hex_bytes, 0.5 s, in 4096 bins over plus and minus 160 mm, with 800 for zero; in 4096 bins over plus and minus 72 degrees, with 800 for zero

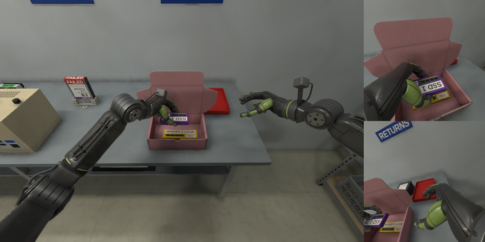R 227 368 451, -80 56 22, 26 -1 97, 67, tips 15 6 125, 24 88 125, 6 88 125, -10 40 66, -21 39 59. L -30 424 456, 57 82 6, 1 7 -100, 47, tips 15 -16 124, 24 -77 125, 7 -78 125, -10 -43 56, -22 -41 51. Base. Head -3 44. Camera 543, 0 70 72, 100 0 0

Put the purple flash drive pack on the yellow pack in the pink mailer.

8008008008008008004BA8008008008008008008008008008008008008008008006DA819A99800800800AA5800800800800800800800800800800800800800800800800800800800800
